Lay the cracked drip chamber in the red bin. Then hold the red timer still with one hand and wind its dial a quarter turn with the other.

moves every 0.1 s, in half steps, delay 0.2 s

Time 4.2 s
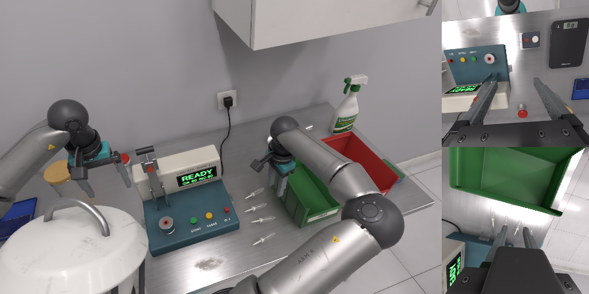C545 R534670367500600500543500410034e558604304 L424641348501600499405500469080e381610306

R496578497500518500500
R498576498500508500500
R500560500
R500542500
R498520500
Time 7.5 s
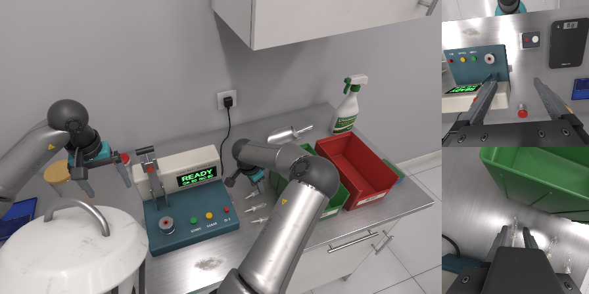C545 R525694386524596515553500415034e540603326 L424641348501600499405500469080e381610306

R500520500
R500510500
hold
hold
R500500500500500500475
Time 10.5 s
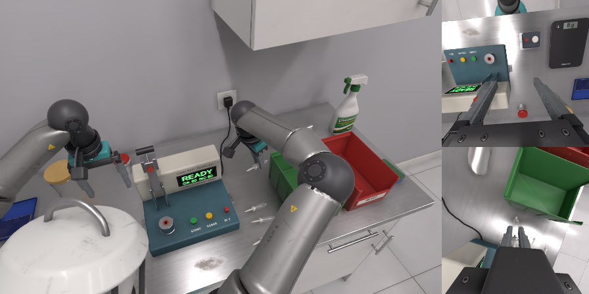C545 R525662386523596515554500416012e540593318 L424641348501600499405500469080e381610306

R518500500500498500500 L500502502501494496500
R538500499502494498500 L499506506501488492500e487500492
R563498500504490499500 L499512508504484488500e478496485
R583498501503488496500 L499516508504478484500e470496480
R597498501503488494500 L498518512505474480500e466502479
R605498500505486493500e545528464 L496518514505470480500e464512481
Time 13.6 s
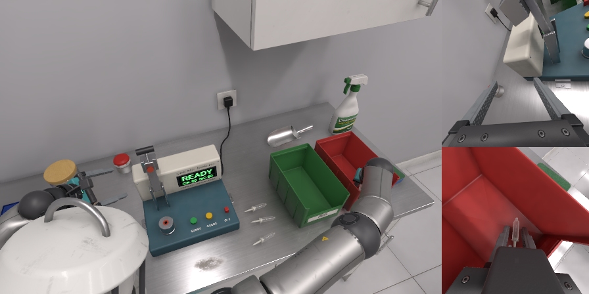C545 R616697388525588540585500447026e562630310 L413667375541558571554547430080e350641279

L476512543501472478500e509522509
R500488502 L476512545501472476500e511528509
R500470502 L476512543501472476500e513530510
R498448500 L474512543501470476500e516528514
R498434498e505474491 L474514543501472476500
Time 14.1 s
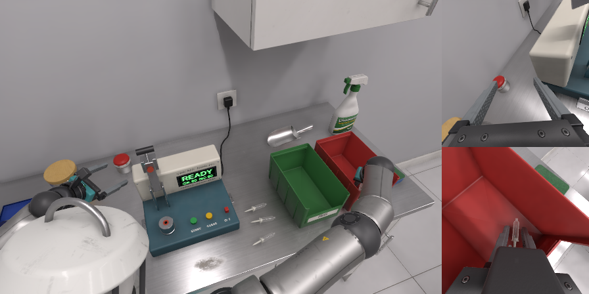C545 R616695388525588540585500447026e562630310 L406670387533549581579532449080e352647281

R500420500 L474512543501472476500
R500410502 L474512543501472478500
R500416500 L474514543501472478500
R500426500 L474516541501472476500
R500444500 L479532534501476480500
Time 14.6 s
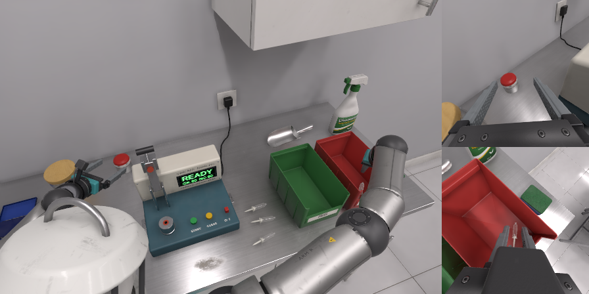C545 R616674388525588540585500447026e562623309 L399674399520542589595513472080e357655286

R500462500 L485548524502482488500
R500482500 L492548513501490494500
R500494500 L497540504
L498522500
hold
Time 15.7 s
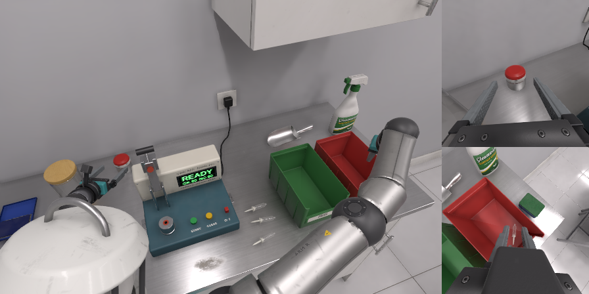C545 R616663388525588540585500447031e559617311 L394686406510539591599500489080e365666288

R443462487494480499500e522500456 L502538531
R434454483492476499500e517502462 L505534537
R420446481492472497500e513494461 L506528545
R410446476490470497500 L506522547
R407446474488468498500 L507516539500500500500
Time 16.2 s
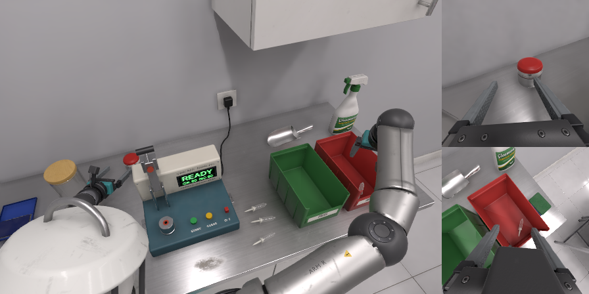C545 R603654385520590539592496462075e564616301 L395695413511539591599500489080e372668293

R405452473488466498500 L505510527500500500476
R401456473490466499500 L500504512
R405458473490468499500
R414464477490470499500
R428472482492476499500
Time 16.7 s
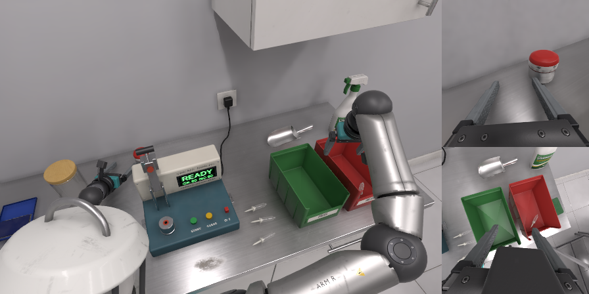C545 R578640377512593536599490491075e565611294 L396699422511539591599500488068e380665301

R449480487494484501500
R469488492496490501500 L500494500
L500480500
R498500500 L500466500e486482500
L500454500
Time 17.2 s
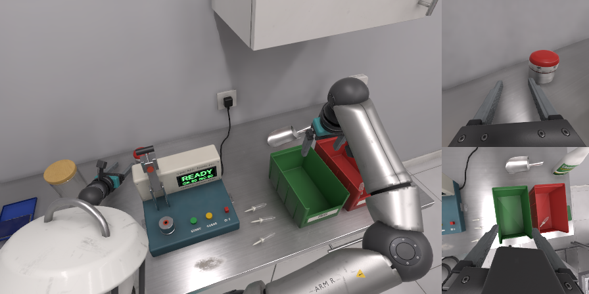C545 R561633373507595531599489511075e563605293 L396699421511539591599500489056e379665301

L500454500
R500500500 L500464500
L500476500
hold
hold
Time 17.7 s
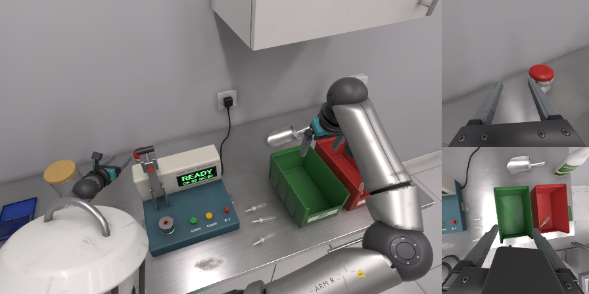C545 R561633373507595531599489512075e563605293 L396688422510539591599500489056e376660301

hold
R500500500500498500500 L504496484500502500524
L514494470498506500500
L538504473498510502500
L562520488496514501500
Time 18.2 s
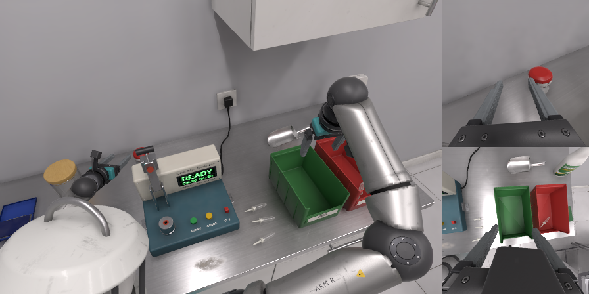C545 R561633373507595531599489512075e563605293 L396686420511539591599500488058e374660300

L564530506496512499500
L550528521498508500500
L533528526
L518524531500502500500
L512526532498502500500
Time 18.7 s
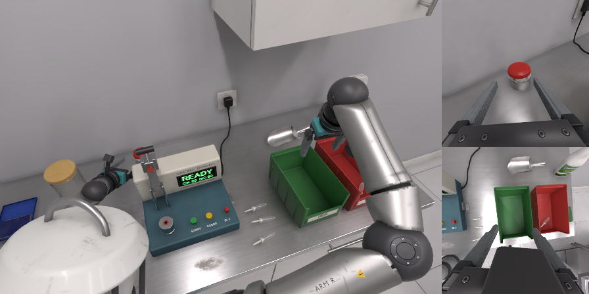C545 R561633372506595531599489512075e563605293 L410692419520542589598500478080e378662302

L510524534
L508520529
L507516525
L502508514
hold
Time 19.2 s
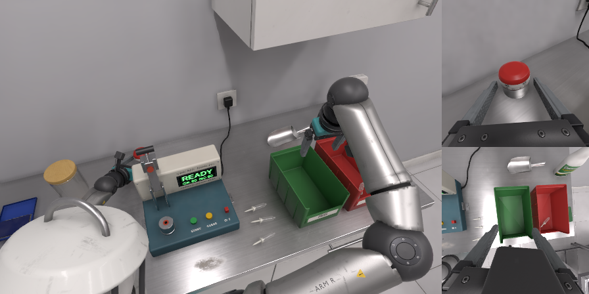C545 R561633373506595531599489512075e563605293 L413698428521542588597499477080e391658310

hold
L500500500500500500476
hold
hold
hold
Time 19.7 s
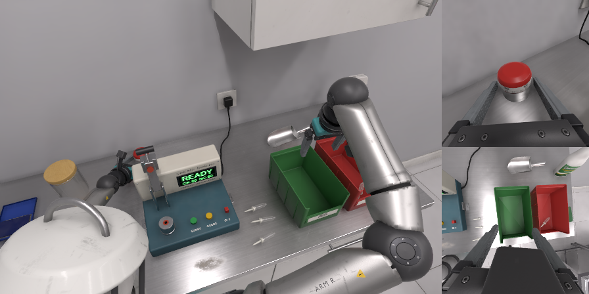C545 R561633372506595531599489512075e563605293 L413699430521542588597500477076e396657312

hold
hold
L500498500500500500494
L500486500
L500470500
L498454500e471474502
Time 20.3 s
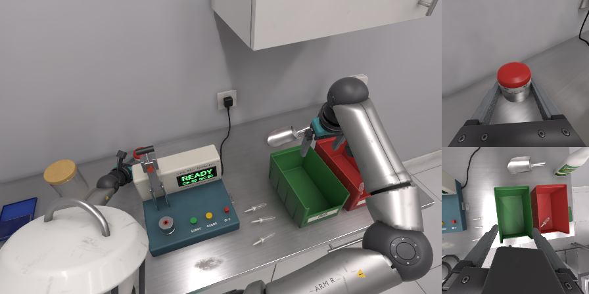C545 R561633373506595531599489512075e563605293 L413699430521542588597500477061e396657312

L500450500e472470498
L500458500
L500470500
L498482500502500500500
hold
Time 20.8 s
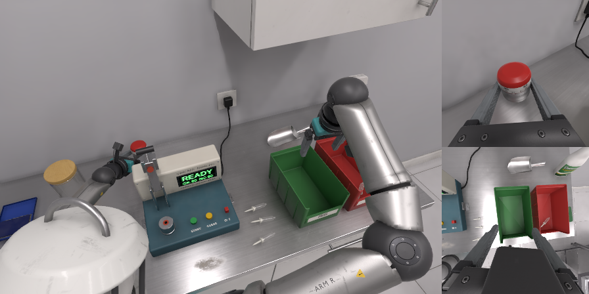C545 R561633373506595531599489512075e563605293 L413690430521543588597500477061e390652312

hold
hold
L498496484496504499500
R496500499 L495492463492510499500
R481500493498496500500 L487488442490516501500
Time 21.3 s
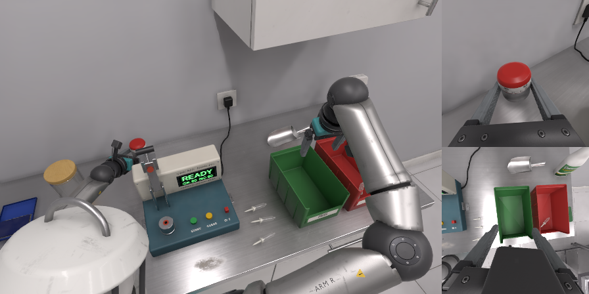C545 R561633373506595531599489512075e563605293 L413687430521542588597500477061e389651311

R461500489496490499500 L486486424486522500500
R438500482494482497500 L484482409482528500500
R419500475494478497500 L485480399482530500500
R405502471492474499500 L483478395482532498500
R399502471490472499500 L483480395480532497500
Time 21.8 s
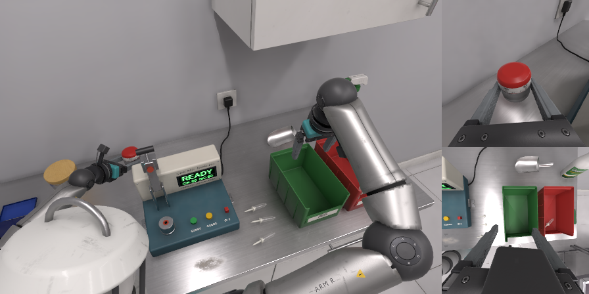C545 R552633370505595529597489520075e563604293 L410684413534552578592496462061e370648302

R395502472490470499500 L490478394482532498500
R395502470490470499500 L500476395486530496500
R395502468490470499500 L517474397493530495500
R393502470490470499500 L537474402499528492500
R393502470490470499500 L552474408504526488500
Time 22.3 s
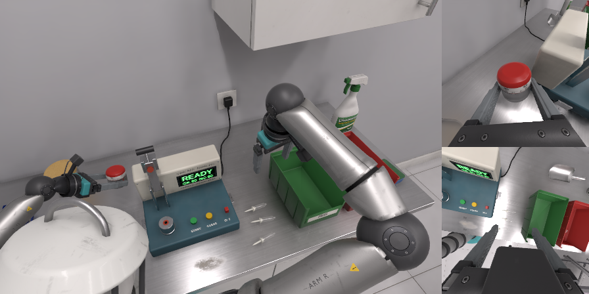C545 R525634362501598522588489546075e558597295 L408677384555561557578487439061e355645286

R395500470490470499500 L560472415508526487500
R395500472490470499500 L565472418510524485500
R393502472490470499500 L569472418510524487500e486506468
R393502470490472501500e448482546 L576474427511522489500e494500485
R395500470492472501500e452500560 L582476440513522492500
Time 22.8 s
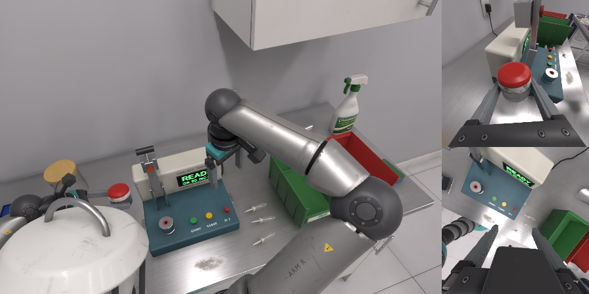C545 R499634354500599513573491568075e545584300 L420671361571554545562483423061e348647274

R397502472492470499500e445504563 L593478456515520496500
R397504472490470499500e435506564 L595480468516518500500
R410514476492476501500e442514559 L588484477516516502500
R432528481494482501500e455520551 L577488484514514502500
R461532491496490501500e475520535 L556490487510510501500
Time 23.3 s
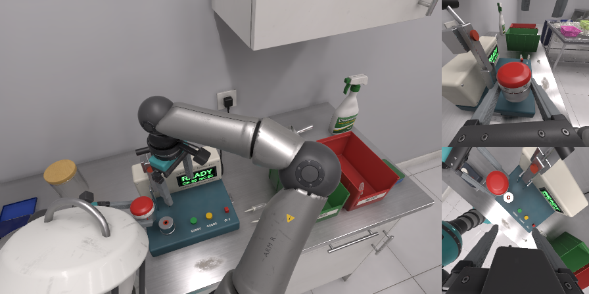C545 R470635345500600504551496586075e528582315 L443664345582544536544490411061e349647277

R484532496498496502500e495520524 L536492491506506501500
R496520499e502514512 L517496496
hold
hold
hold
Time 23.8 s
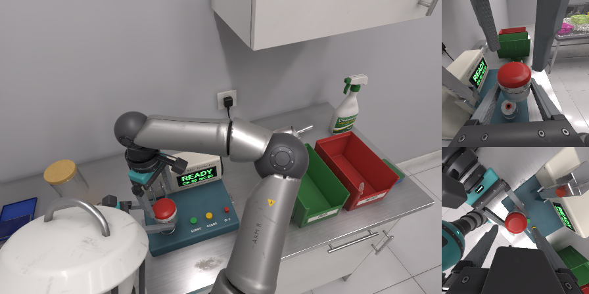C545 R457643341500600500541500591075e522586324 L460662342585542532536500407061e354646285

hold
hold
R500514500500500500497
R500528500 L500498500
R500536502
R500538502
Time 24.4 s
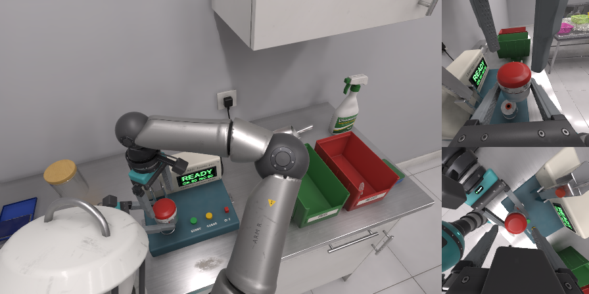C545 R457644341500600500541500591075e522587324 L459662342585542532536500407061e354646285

R500534500
R500526500
R500512500
R500504500
R500502500500500500485
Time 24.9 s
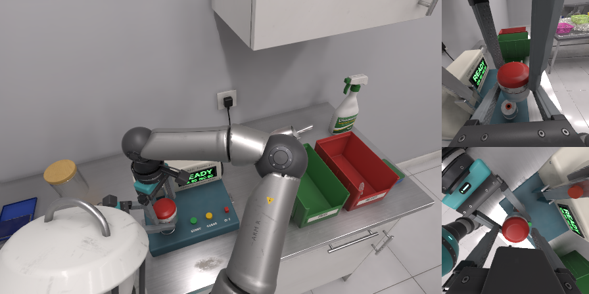C545 R457653341500600500541500591072e523589326 L459661342585542532536500407061e354646285

hold
hold
hold
R500500500500502500500
R500500500500514500494
